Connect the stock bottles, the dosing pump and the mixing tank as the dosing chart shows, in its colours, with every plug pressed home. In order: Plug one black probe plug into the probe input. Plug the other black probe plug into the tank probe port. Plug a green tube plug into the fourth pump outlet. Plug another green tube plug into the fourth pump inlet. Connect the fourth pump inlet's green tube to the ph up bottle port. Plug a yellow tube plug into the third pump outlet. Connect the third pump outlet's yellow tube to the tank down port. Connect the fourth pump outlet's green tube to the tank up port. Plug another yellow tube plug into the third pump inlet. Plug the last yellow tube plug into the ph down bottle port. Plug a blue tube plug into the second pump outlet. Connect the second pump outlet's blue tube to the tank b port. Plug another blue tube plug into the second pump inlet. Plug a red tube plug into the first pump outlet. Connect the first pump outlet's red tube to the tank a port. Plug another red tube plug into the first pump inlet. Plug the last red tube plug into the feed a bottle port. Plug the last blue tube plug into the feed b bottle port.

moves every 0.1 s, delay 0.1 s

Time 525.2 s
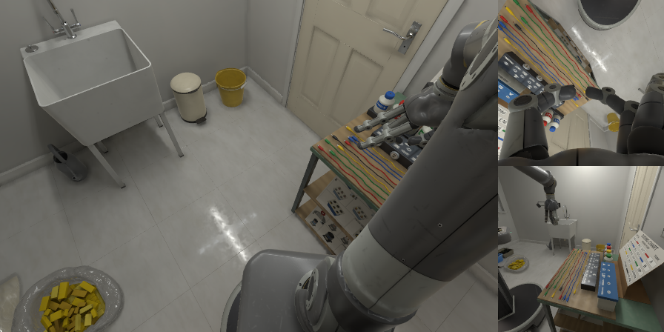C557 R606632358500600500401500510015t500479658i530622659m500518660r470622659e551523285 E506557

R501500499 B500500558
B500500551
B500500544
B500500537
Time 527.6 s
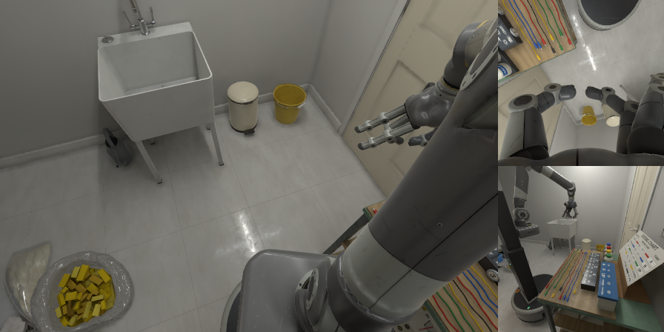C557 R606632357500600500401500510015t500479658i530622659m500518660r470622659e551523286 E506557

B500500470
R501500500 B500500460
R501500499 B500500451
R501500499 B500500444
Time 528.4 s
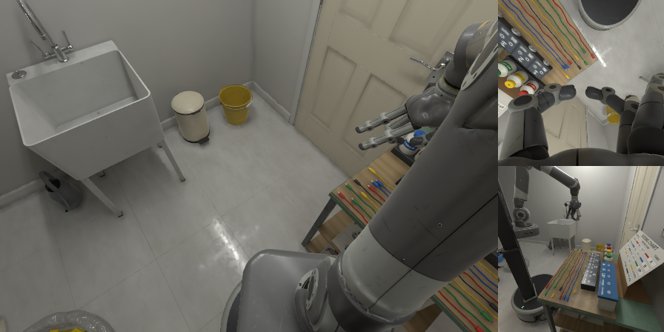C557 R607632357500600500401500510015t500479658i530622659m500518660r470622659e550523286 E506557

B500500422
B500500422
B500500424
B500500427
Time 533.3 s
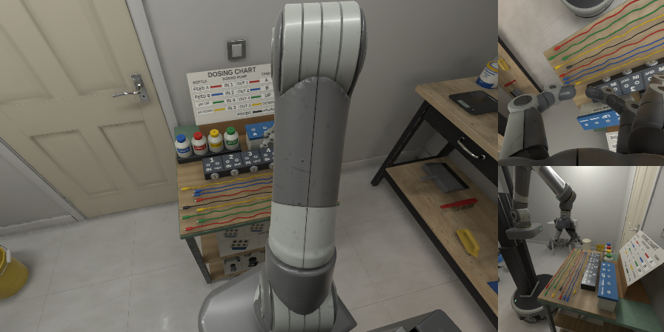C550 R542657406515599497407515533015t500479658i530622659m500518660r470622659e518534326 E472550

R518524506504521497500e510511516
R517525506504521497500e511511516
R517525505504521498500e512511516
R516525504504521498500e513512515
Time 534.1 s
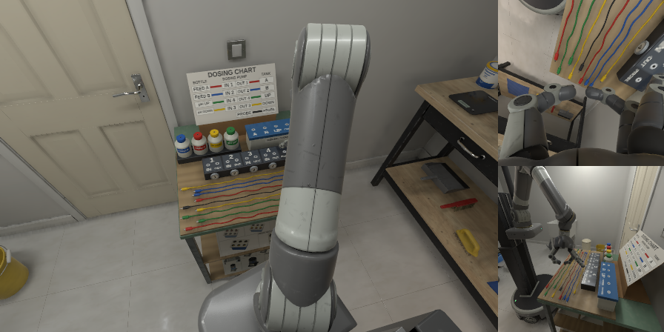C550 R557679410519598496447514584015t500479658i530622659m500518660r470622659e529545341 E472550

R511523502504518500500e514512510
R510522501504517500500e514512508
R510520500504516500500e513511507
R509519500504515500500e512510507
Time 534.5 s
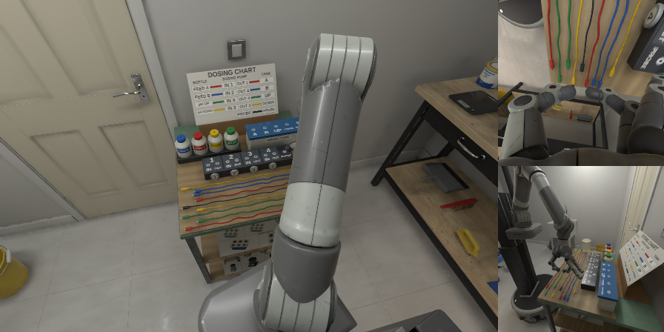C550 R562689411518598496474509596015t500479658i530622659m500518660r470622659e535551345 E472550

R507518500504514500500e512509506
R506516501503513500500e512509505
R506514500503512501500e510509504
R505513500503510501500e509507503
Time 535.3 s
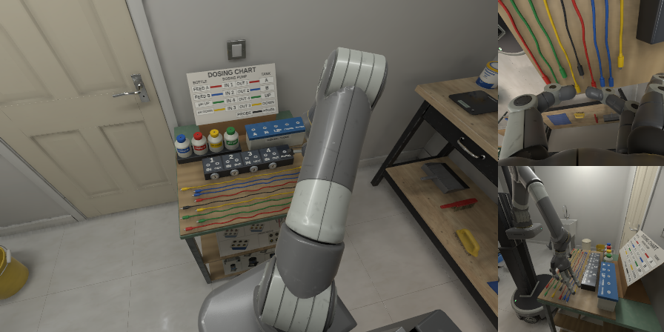C550 R567702411516599498510501599015t500479658i530622659m500518660r470622659e544559350 E472550

Re502501500
R500501500500501500500
hold
hold
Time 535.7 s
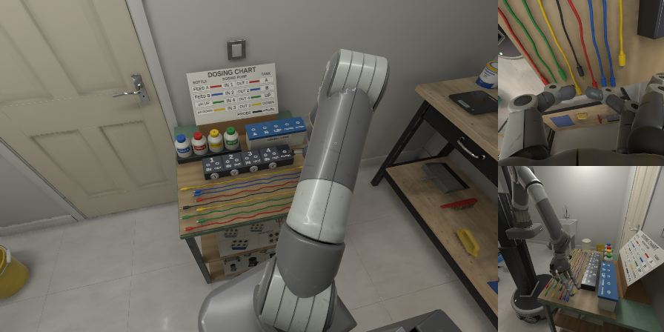C550 R568704411515599498514500599015t500479658i530622659m500518660r470622659e544560350 E472550

hold
R500502500
R500505500
R500509500
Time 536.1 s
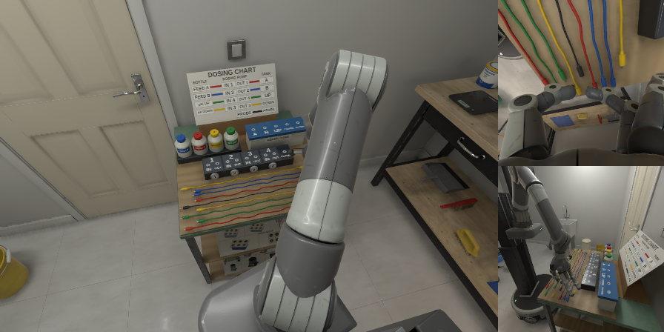C550 R568704411515599497514500599015t500479658i530622659m500518660r470622659e544560351 E472550

R500511499
R500511500
R500509500501500499500
hold
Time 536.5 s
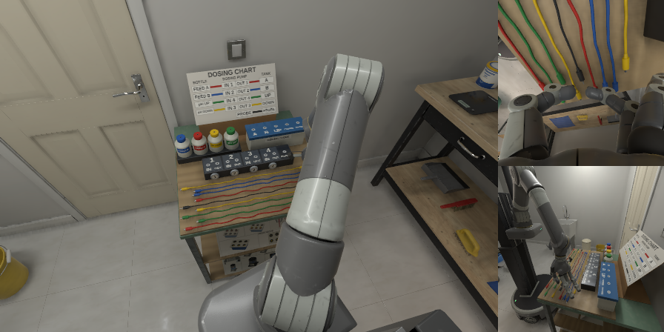C550 R568709411515599498514500599015t500479658i530622659m500518660r470622659e545563353 E472550

hold
R500500500
hold
hold
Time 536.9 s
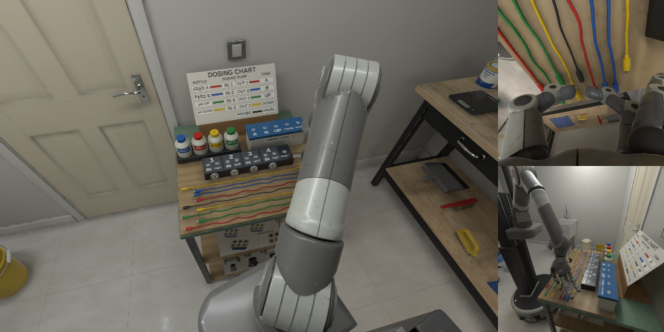C550 R568710411516599498514500599015t500479658i530622659m500518660r470622659e544563353 E472550

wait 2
R498501499500500501500
R496503499501501503500
R494508498502501504500
R492513497502501505500
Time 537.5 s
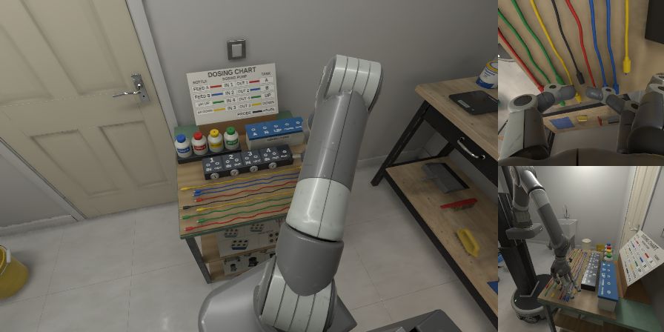C550 R567710411514599499515499599015t500479658i530622659m500518660r470622659e545563353 E472550

R492516497502501505500
R494516498501501504500
R496514498
R499511500t500504500i500502498m500496500r500502498
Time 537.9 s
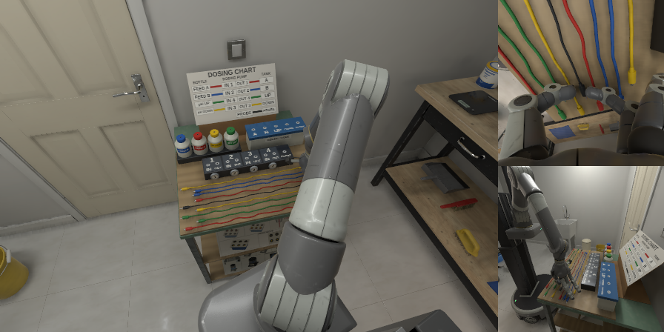C550 R563717410508600501516498599015t500479658i530622659m500518660r470622659e549567354 E472550

R500507500501500500500t500505500m500495500
R500504500
R500502500t500504500i500503497m500495500r500503497
Rt500499500m500495500
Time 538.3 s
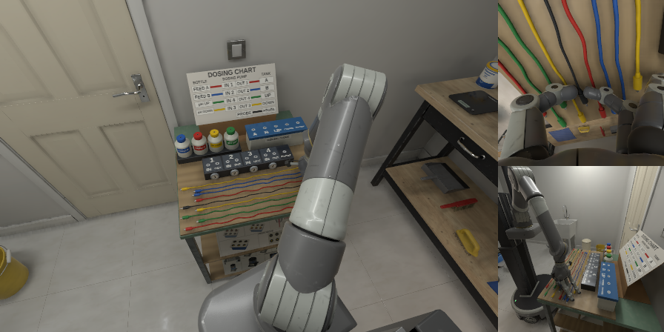C550 R563720410507600501517498599007t500483658i530621660m500513660r470621660e549569355 E472550

Rm500495500
Rt500498500m500495500
Rm500495500
Rm500495500
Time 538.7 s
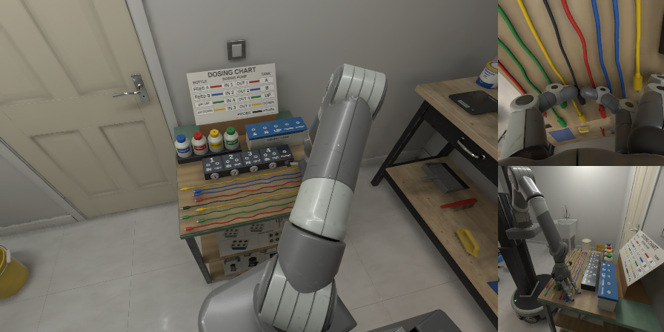C550 R563721410507600501517498599002t500482657i530621661m500508660r470621661e549569355 E472550

Rt500503500m500496498
Rt500504499i500502498m500496497r500502498
Rt500505499i500501499m500496497r500501499
Rt500505499i500500499m500495497r500500499
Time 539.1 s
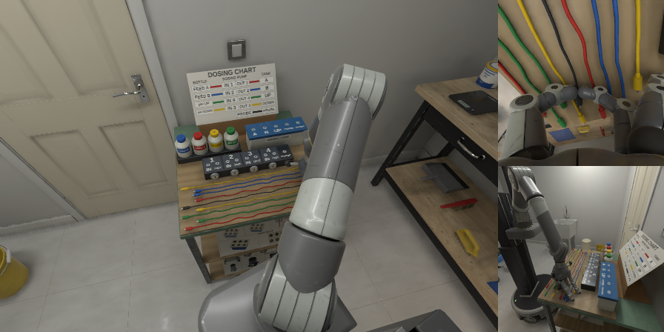C550 R563721410507600501517498599000t500483657i530620661m500505660r470620661e550569355 E472550

Ri500500499m500494497r500500499
Rt500505498i500501499m500493496r500501499
R500502501t500506498i500501499r500502498
Rm500491495r500503498
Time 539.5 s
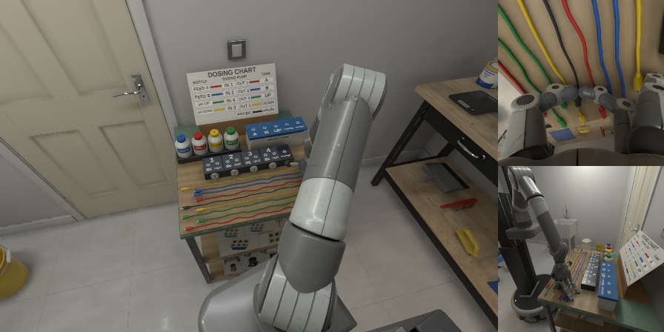C550 R563721410507600501517498599000t500484657i530616664m500505660r470615665e549569355 E472550

Rt500507497i500501499m500491494r500502498
hold
Rt500508496i500501500m500489493r500502499
hold
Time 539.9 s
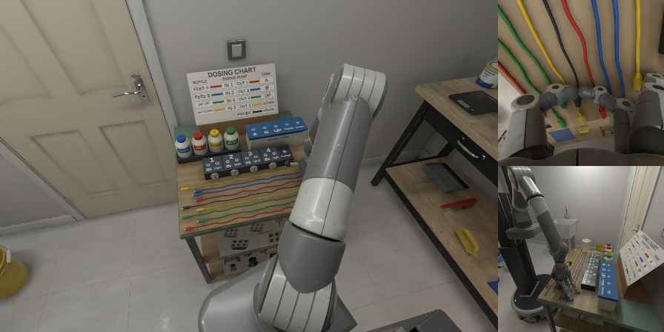C550 R563721410507600502517497599000t500484658i530616665m500505660r470613667e550569355 E472550

Rt500509496m500488492r500503498
R500500501t500508496i500497502m500489493
R500495501t500506498i500495503m500492496r500499501
R502489501t500504499i500496503m500495497r500501499
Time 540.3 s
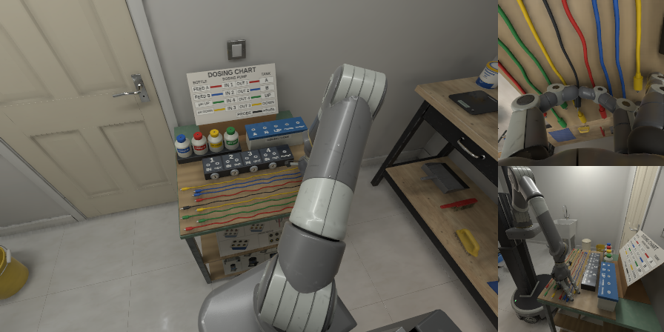C550 R563720410507600501517497599000t500484658i530617664m500505660r470616664e549569355 E472550

R507486501i500499501r500502498
R514486503t500504498r500503498
R524490506t500505498i500499501m500493496r500503498
R531495507i500498501r500502499e522506494
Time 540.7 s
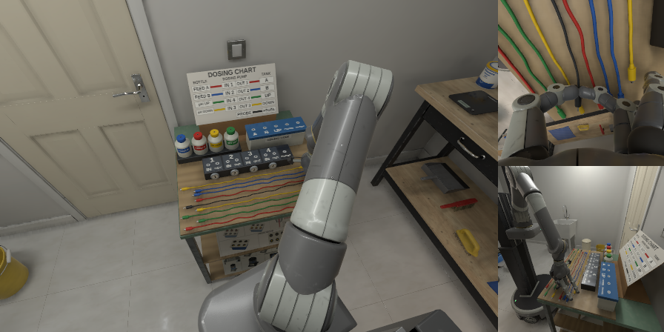C550 R568715411507600502516497599000t500485658i530614666m500505661r470616665e552566352 E472550

R534498507t500505497m500492495r500498501e523509495
R534499508t500506497i500497502m500491495r500497502
R528500507i500494503m500490494r500496503
R521500505t500507496i500493504m500489493r500493505
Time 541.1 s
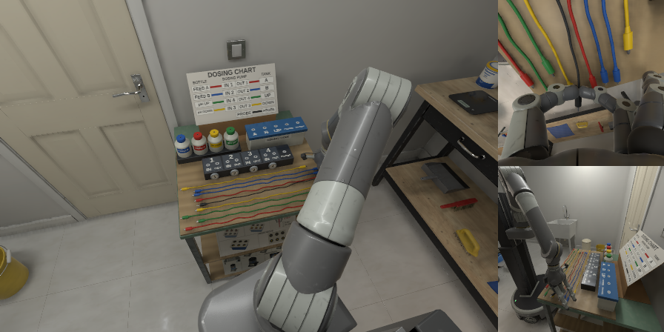C550 R582714414507600501517498599000t500485658i530611668m500505661r470614665e561571350 E472550

R511500502i500493504r500493505
Rt500508495i500493504m500488492
R500499500i500492504m500487492r500496502
hold
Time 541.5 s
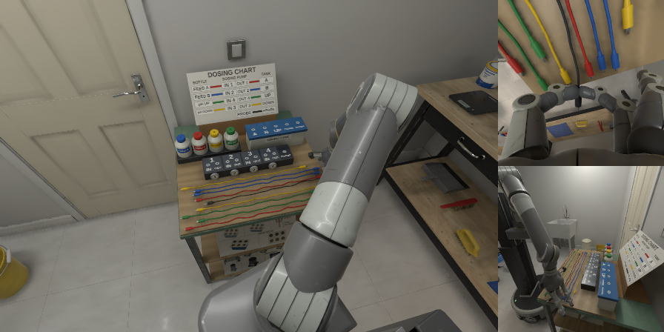C550 R586714415507600501517498599000t500485658i530603672m500505661r470608670e563572350 E472550

Ri500495502r500496502
Ri500497502r500494503
hold
R499497501500502500500i500498501r500495503
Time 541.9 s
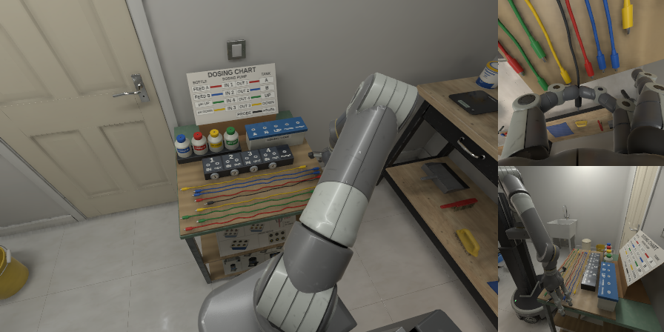C550 R586714415507600501517497599000t500485658i530596676m500505661r470602673e562571350 E472550

R498492502500505500500r500495502
R494480505500511500500
R491468507500518500500
R487460511500527500500t500509495m500486491r500498501
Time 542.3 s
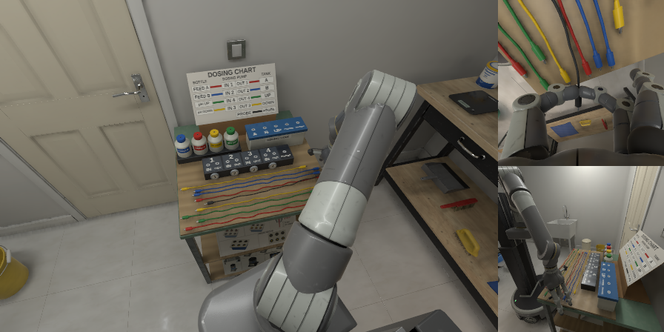C550 R585709416507600501525497597000t500485658i530594676m500505661r470596676e560569350 E472550

R483458513499533501500t500511494m500484489
R482463515499536501500t500512493m500481487
R482471515499537500500t500513492m500479485
R482483515500537501500t500514491i500501500m500478484
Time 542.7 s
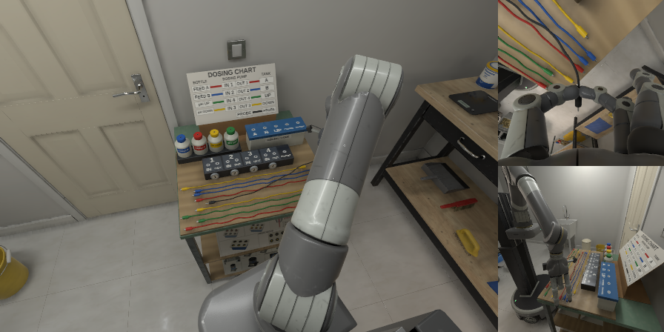C550 R578690422506600497573498569000t500485658i530594676m500505661r470595677e547561350 E472550

R482493515502537502500t500515491i500502499m500477484r500501499
R483499514508537503500m500477483r500502499e493496499
R483500513514535503500t500516490m500476482e494486491
R484500509519532502500m500475481
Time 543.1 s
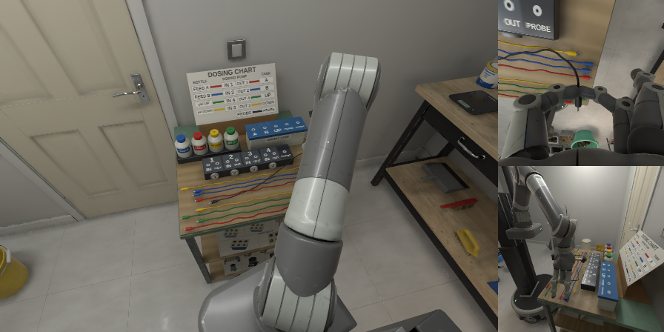C550 R570687429502600503598498518000t500486658i530596676m500505661r470595676e542559350 E472550

R485500508523529500500
R486500507523525498500t500517489i500499501m500474480r500499500
R488500506520520496500
R488501506517516495500
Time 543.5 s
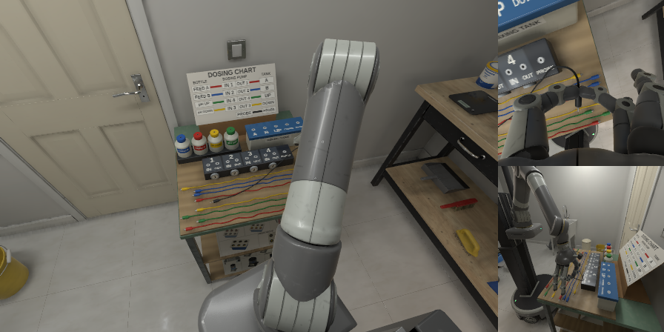C550 R564688433508595529598498479000t500486658i530596676m500505661r470596676e536552347 E472550

R489502506516515494500
R488502506518513493500
R486501507520510491500
R486502508521509488500
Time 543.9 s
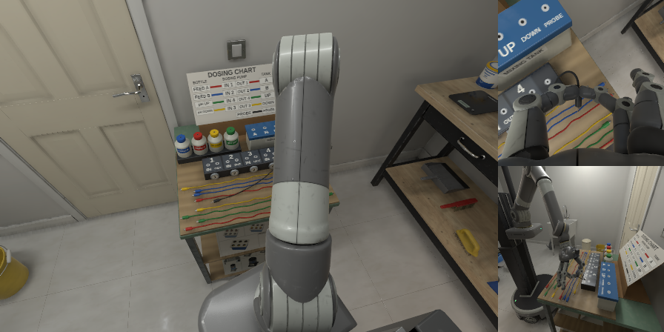C550 R559688436524584548590500457000t500486658i530595676m500505661r470595676e519551347 E472550

R485502509523506486500
R484502510524503485500e436539514
R485503510524501485500e436550514
R482503511525500484500
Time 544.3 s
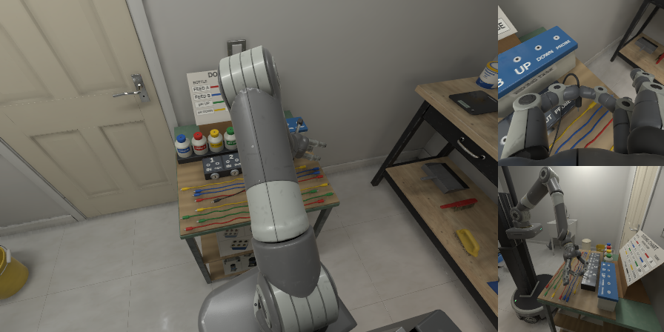C550 R553688441542559569585500448000t500486658i530595676m500505661r470595676e495562353 E472550

R482503511525500484500
R483504511525500484500
R485505510524500485500
R488507507519500488500
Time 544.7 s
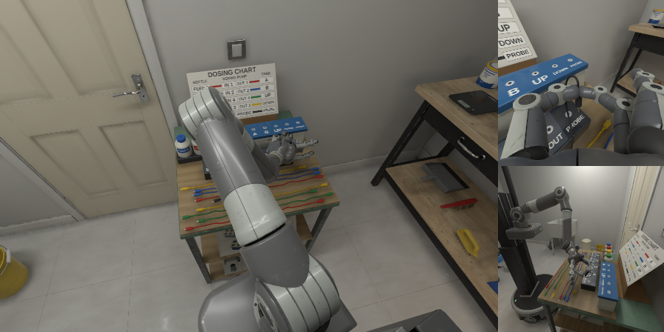C550 R545688447551516584585501448000t500486658i530595676m500505661r470595676e470595358 E472550

R492508505513500491500
R497509502507500495500
R499511500t500515490i500499500m500476482r500499501
R500508499501500499500t500514491i500498500m500478484r500498501
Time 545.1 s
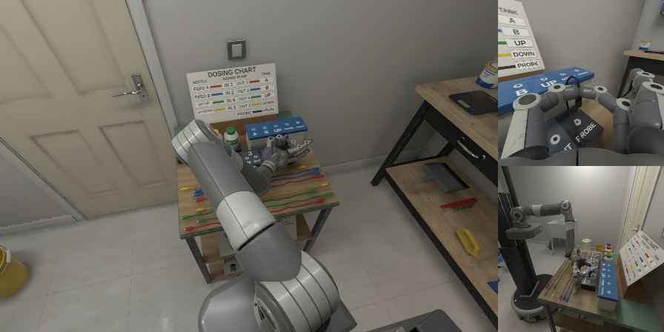C550 R543690449552497586586501448000t500486658i530595676m500505661r470595676e467607359 E472550

R500505500t500511494i500497501m500483489r500496502
Rt500508495m500486491
Rr500499500
Ri500501500r500501500
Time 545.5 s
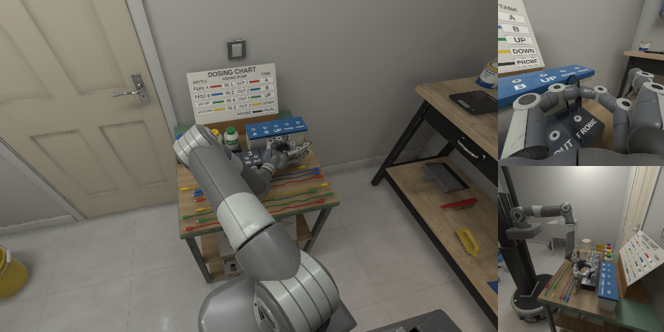C550 R543693449552496585586500448000t500486659i530592677m500505661r470592677e467611359 E472550

hold
hold
hold
hold
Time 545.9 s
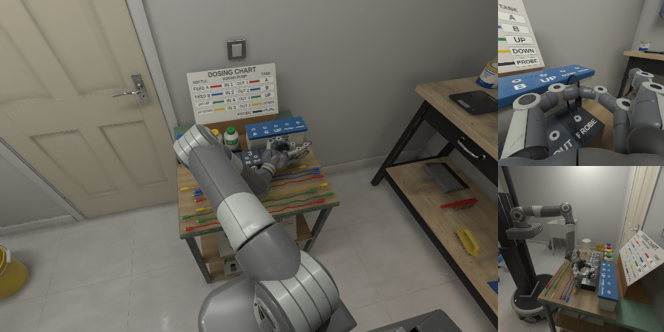C550 R543693449552496585586500448000t500486659i530594677m500505661r470594677e467611359 E472550

Ri500501499r500501499
hold
R499501500
R499502499
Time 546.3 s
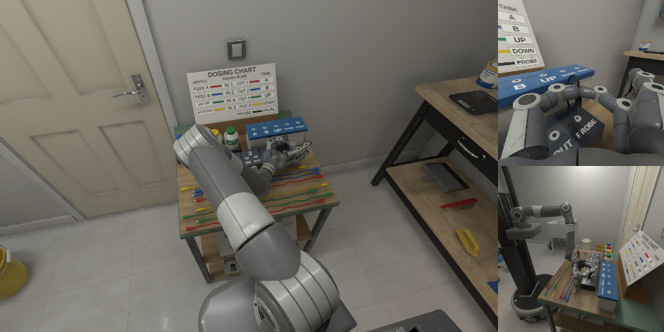C550 R543693449552496585586500448000t500486659i530594676m500505661r470594676e467611359 E472550

R499504499
R499506500
R499507500
R500506500
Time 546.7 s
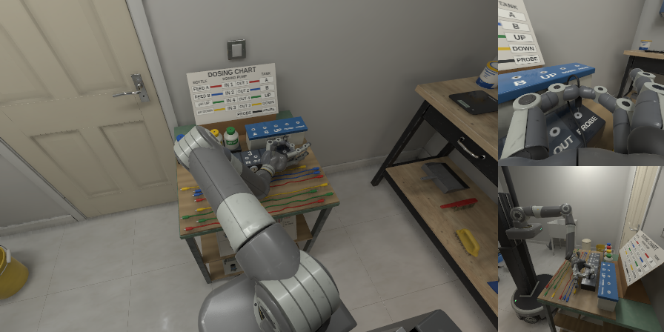C550 R542696449552496585586500448000t500486659i530594676m500505661r470594676e466613359 E472550

R500506500
R500506500
R500505499
R500503499
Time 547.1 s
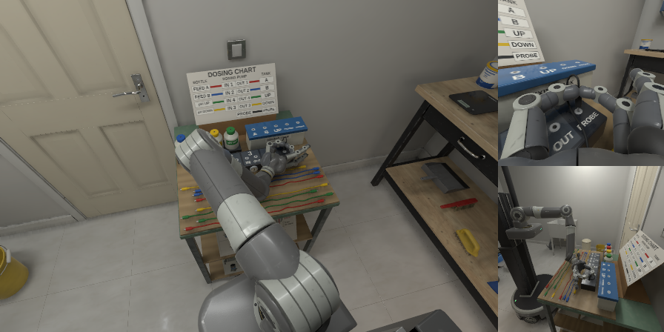C550 R542698449552496585586500448000t500486659i530595676m500505661r470594676e467615359 E472550

R500502498
R499502497
R497502495499500500500t500510494m500484489
R497503495t500512493m500481488
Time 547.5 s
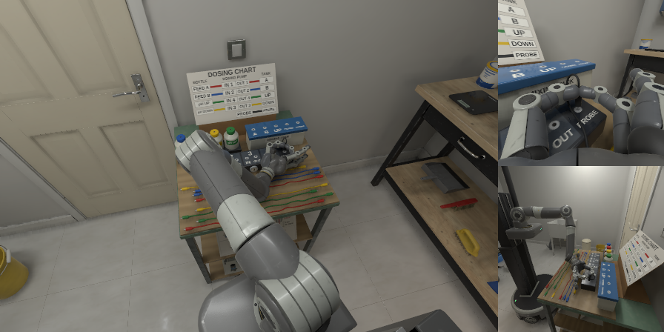C550 R542698448552496585586500448000t500485659i530595676m500505661r470594676e466616359 E472550

R498504496t500513491m500479485
R498507497t500515490m500477483
R498508498t500517489m500475481
R498509497t500518488m500474479
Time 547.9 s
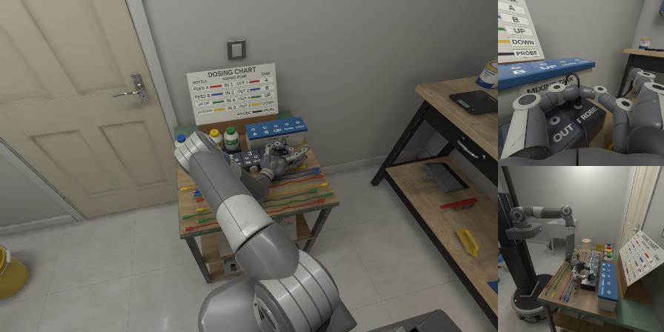C550 R541700448552496585586500448000t500485659i530595676m500505662r470594676e466617359 E472550

R498510497499500500500
R498509497
hold
R498507496
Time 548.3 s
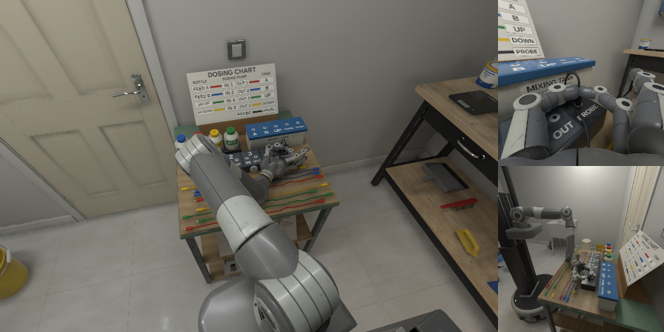C550 R541701448552495585585500448000t500486659i530595676m500505662r470594676e466619359 E472550

R498506497
R499505497
R499505498
R499504498
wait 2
Rt500516489i500503499m500476481r500503499
Rt500507494i500514493m500490490r500514493
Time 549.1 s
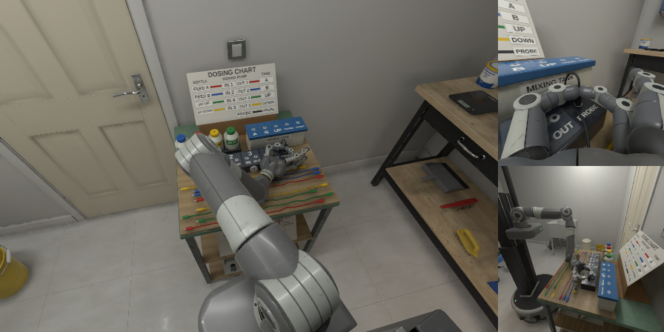C550 R541701448552496585585500448000t500486659i530595676m500505662r470595676e466618359 E472550

R499503498t500497499i500519489m500506497r500521488
R499503497t500494500i500521487m500513498r500516490
R498503496t500493500i500518487m500513499r500516489
R497499495t500494499i500512490r500513490
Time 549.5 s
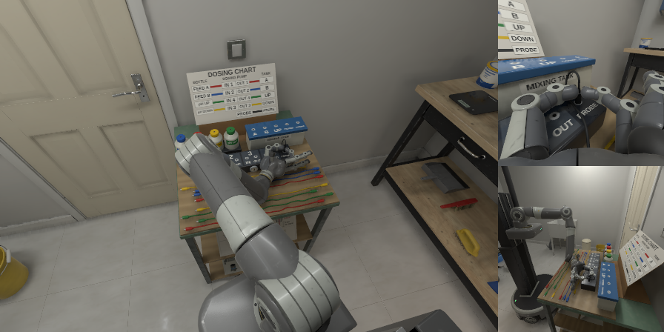C550 R541701447552496585585500448007t500482659i530616664m500513659r470613666e466618359 E472550

R493498491m500503500
R491495486t500499499i500503497
R488494482499501501500t500501500m500499500r500501499
R485495481497502502500
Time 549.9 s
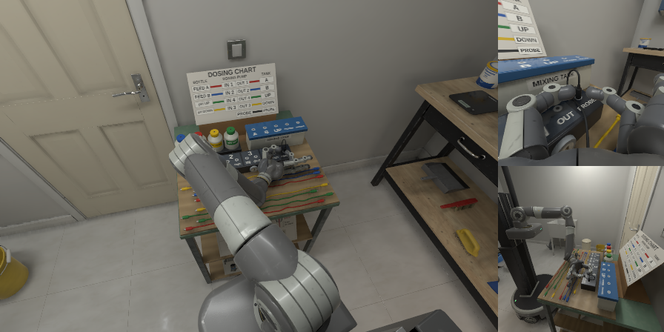C550 R538700442552497585585500448017t500478658i530624657m500519660r470625657e463617357 E472550

R481496481493505504500
R475497480489507507500
R470496479486509511500
R465497478483511513500
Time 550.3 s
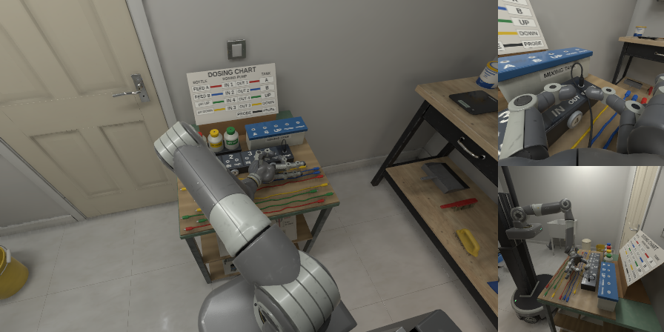C550 R528699433558512581581500442015t500479658i530625657m500518660r470625657e459603352 E472550

R461497476480512516500
R458497474479513518500
R458497473480514520500
R457498473481514522500
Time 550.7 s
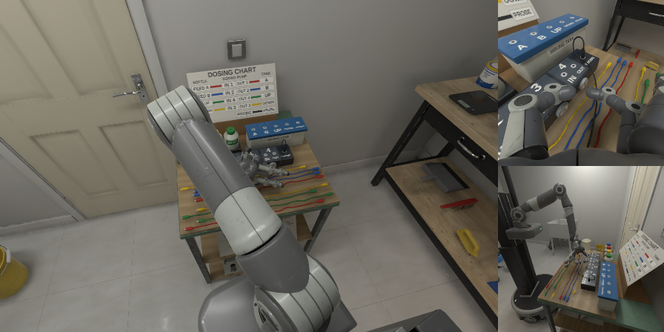C550 R511698421564548561569500428015t500480658i530625657m500518660r470625657e464576346 E472550

R457498473481513523500
R458497474482513524500
R459497474484514525500
R459498474485514525500
